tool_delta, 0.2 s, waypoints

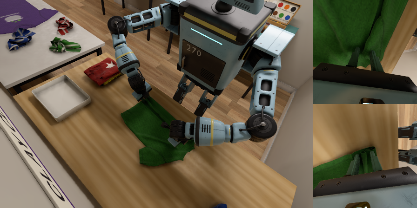R 13 813 690, 28 93 25, 69 -37 62, 30. L 209 810 412, 27 93 25, 70 -37 61, 30. Base. Camera 844, 8 78 62, 100 -10 0

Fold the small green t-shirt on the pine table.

R501474490518501500503 L499473489519500500503 B500499500
